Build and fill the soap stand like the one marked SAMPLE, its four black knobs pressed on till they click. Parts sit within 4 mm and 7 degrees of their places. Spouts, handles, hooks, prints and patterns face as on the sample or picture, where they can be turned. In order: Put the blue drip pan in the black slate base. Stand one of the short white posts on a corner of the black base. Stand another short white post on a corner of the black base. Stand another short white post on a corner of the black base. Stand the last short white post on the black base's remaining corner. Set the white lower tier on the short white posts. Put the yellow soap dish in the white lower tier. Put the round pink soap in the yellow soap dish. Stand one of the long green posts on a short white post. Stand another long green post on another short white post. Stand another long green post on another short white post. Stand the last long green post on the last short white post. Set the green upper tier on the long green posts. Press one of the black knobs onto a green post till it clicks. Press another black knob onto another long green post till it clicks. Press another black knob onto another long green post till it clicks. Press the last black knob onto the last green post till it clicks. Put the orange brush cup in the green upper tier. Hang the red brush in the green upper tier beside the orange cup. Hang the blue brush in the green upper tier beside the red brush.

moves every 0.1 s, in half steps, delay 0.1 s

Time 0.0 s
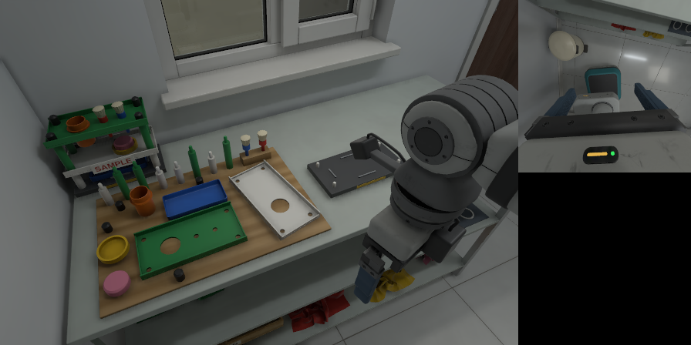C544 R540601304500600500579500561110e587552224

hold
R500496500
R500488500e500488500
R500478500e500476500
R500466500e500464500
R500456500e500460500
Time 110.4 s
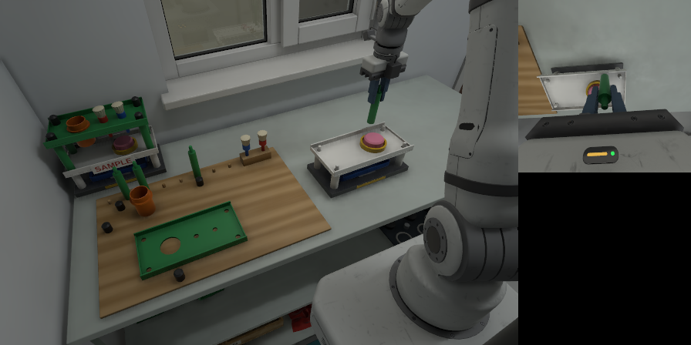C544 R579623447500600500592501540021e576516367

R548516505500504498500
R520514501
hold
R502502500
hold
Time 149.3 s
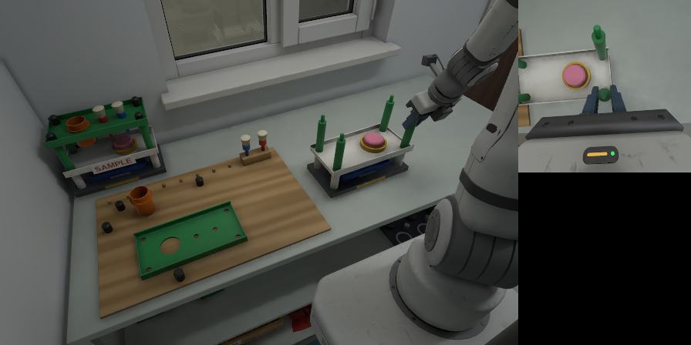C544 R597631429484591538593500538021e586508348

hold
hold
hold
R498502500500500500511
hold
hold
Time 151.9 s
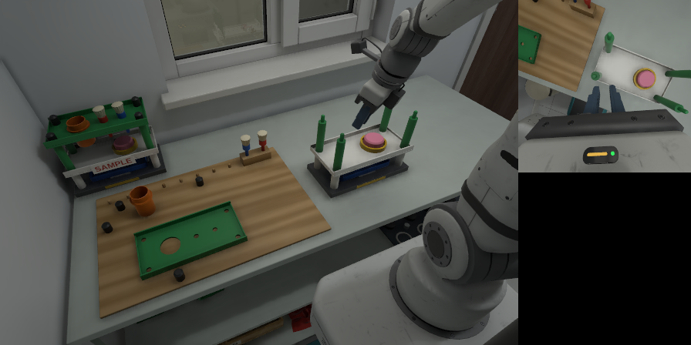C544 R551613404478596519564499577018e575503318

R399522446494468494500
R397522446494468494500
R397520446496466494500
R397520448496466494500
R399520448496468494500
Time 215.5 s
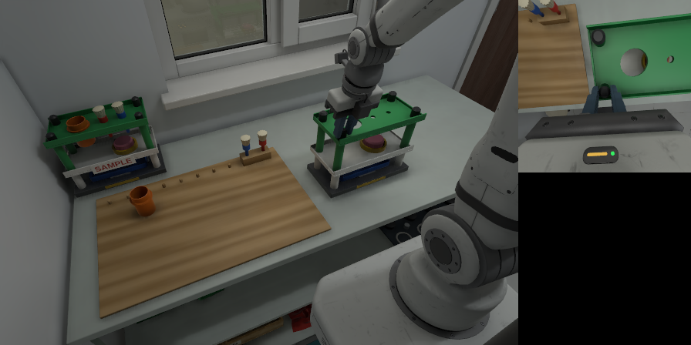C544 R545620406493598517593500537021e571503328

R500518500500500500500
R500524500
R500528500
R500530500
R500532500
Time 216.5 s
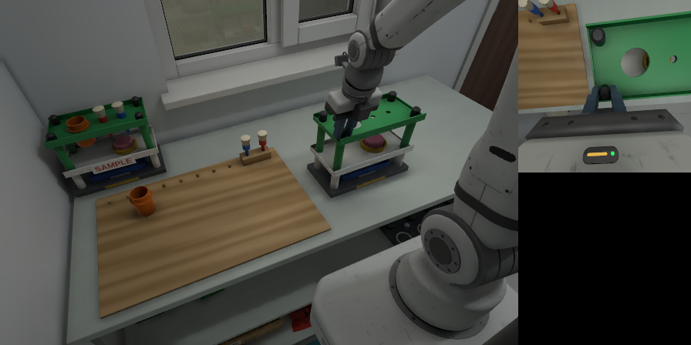C544 R545621406492598517593501537021e571504329

hold
R500496498
R500494498
hold
R500496500500500498500
hold
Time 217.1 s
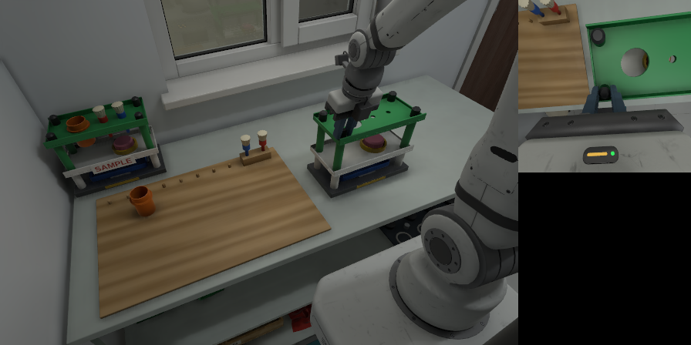C544 R545621406492598517593501537021e571503328

hold
R502498500502500500511
hold
hold
R500498500500500498500
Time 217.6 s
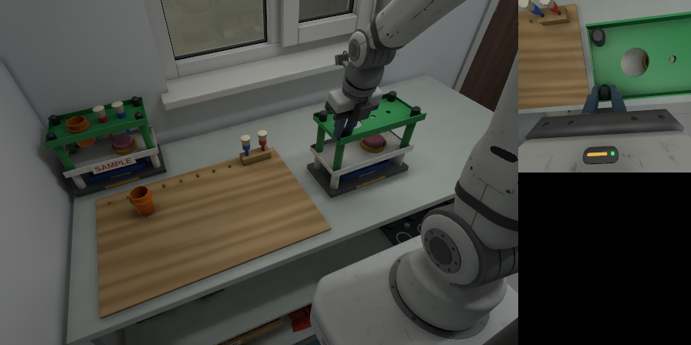C544 R545621406492598517593501537025e571503328

hold
hold
hold
R498476500
R490454499500498500500
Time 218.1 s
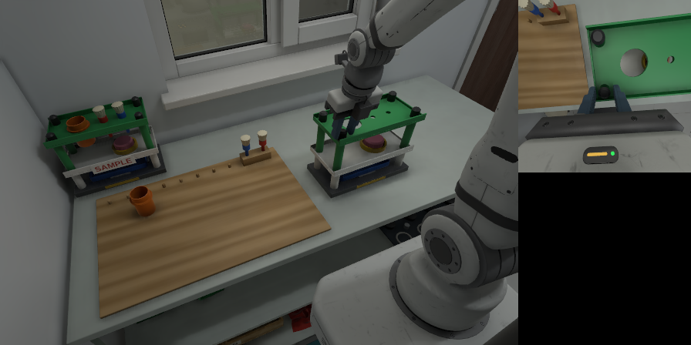C544 R545620406493598517593500537032e571503328

R462444494498494500500
R429456492498490498532
R399480492496486498500
R387504488496482498500
R383520488496482498500
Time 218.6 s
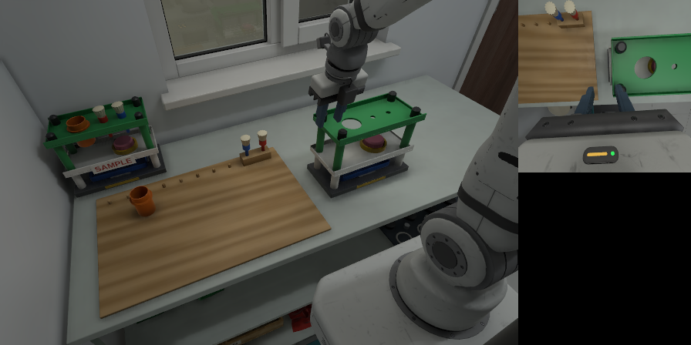C544 R532610404493599515590500543043e571503325

R383526488496482498500
R381526489494482500500
R383526486494482500500
R383526486496482498500
R383526488496482498500
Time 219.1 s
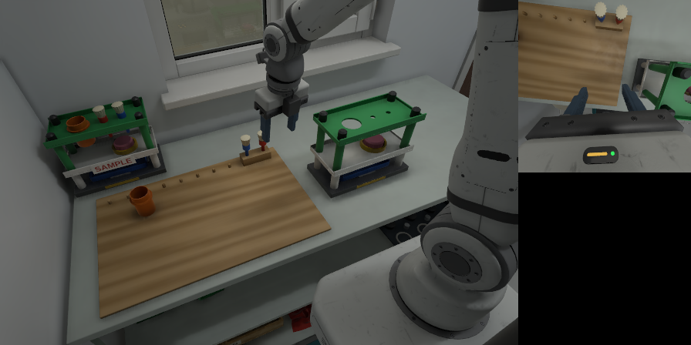C544 R506615401493599511583500555064e558506336

R381526489496482498500
R383526488496482498500
R383524488496482498500
R383524488496482498500
R383524488496482498500
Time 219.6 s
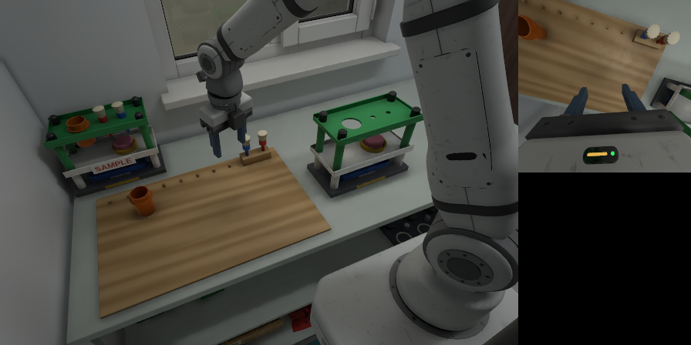C544 R473622397495600506572499569064e538514345

R383526486498482498500
R383526486498482498500
R385524488498482498500
R385524490496482498500
R385526490496482498500
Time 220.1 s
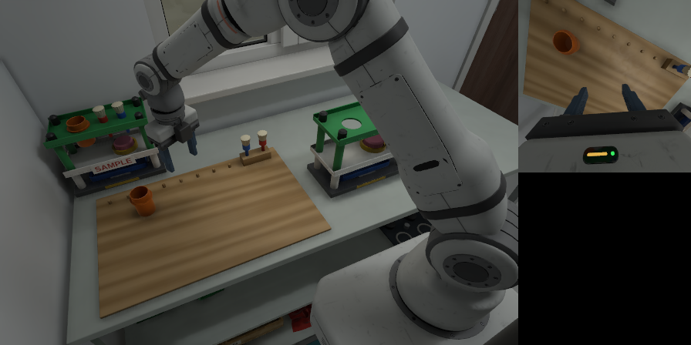C544 R443628393497600503561499580064e517528350

R387534488498484498500
R393542488498484498500
R417558491498488498500
R444570495500492498500
R472560500500496500500
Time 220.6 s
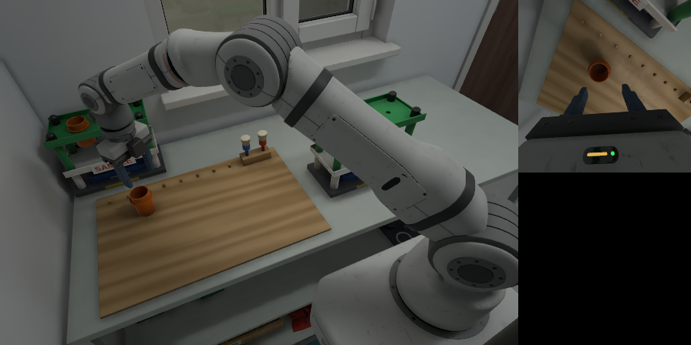C544 R417638389500600500549500587064e497551353

R490538499
R500516500
hold
hold
hold
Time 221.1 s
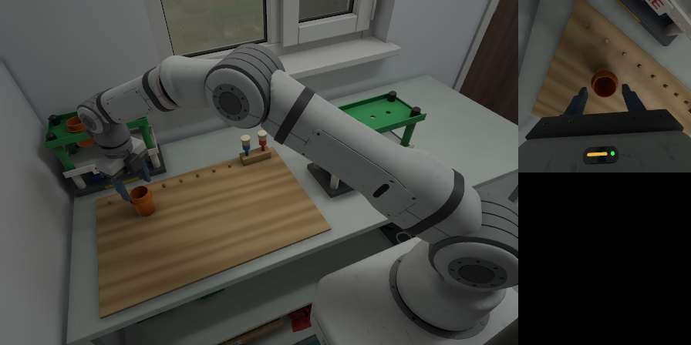C544 R413648389500600500547500588064e493558354

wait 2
R500514500
R500526500
R500530500
R500524500
hold
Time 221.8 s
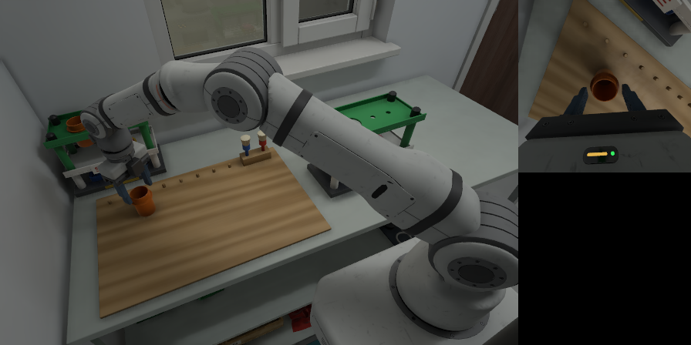C544 R413651389500600500547500588064e492560354

R500504500
hold
hold
R500500500500500500480
hold
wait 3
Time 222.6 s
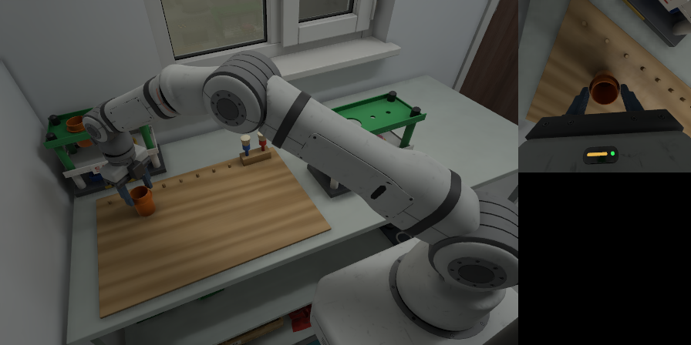C544 R413653389500600500547500588054e492561354

hold
R502494500
R502484500500500502495
R502464500
R504438500
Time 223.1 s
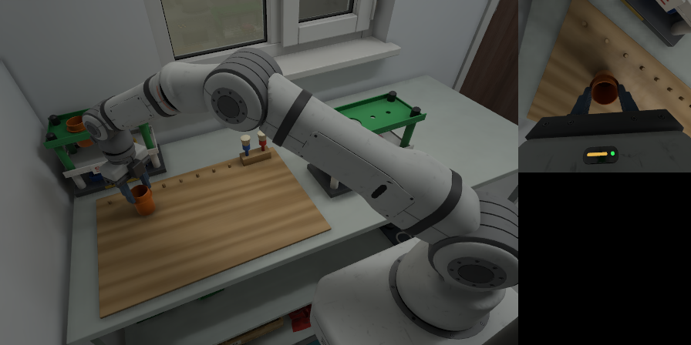C544 R413651389500600500547500588048e493560354

R510416501
R522398505500502498500
R540394508500506498500
R555398511500508500500
R571408514500510500500
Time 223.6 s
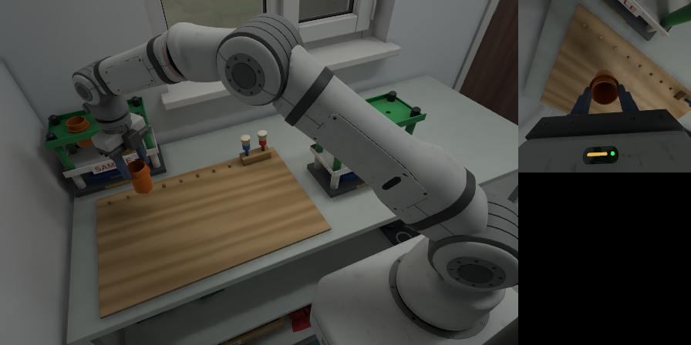C544 R419629390500600500549500587048e499548353

R585422517500512500500
R595436521500514498500
R603448522500514498500
R607458522500516498500
R609468522500516498500
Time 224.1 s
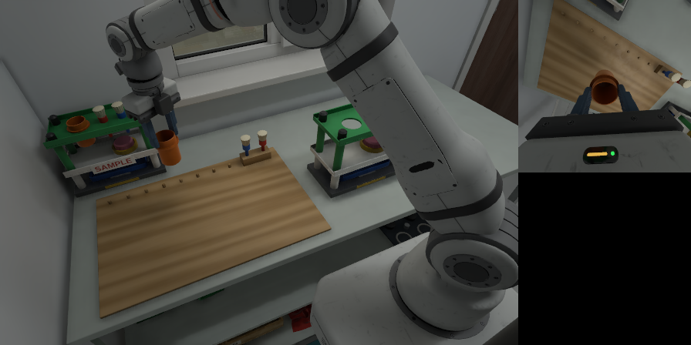C544 R442611396500600500559500581048e517528351

R611474522500516500500
R611476524500516500500
R613476524500516498500
R613476522500516498500
R613478522500516498500
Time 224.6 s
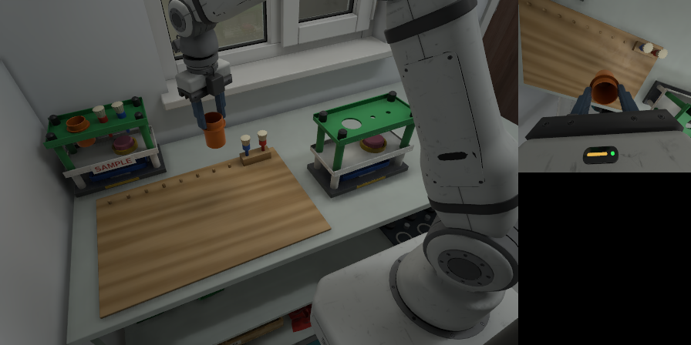C544 R467605402499600500569500573048e536516348

R613478524500516500500
R611478524500514498500
R611478524500514498500
R611478522500516498500
R613478524500516500500
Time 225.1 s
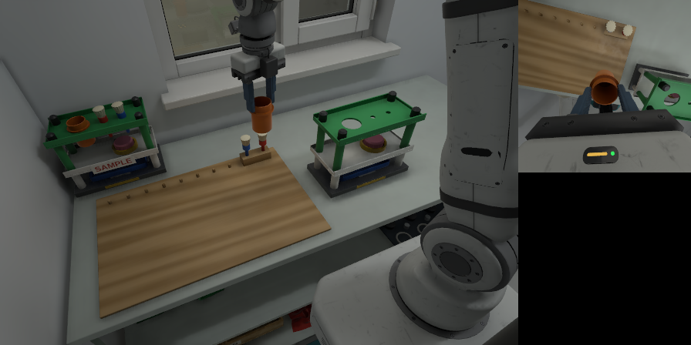C544 R499599409500600500579500562048e553509342

R613478524500516500500
R611478524500516498500
R611482524500516498500
R613486524500516498500
R613496524500516498500
